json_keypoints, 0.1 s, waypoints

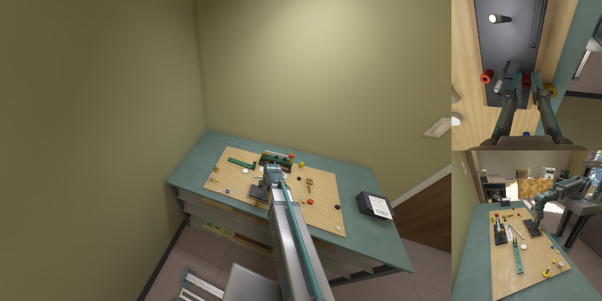R 537 163 50, 0 0 -100, -98 -18 0, 14. Base. Camera 32 201 844, 68 27 -69, 37 -93 0
{"arm": {"points": [537.2, 163.7, 170.3, 553.3, 166.4, 50.2, 520.2, 160.4, 50.3]}, "base": [0.0, 0.0, 0.000]}

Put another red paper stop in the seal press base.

{"arm": {"points": [537.3, 163.5, 169.8, 558.8, 167.3, 49.7, 514.7, 159.4, 49.9]}, "base": [0.0, 0.2, 0.000]}
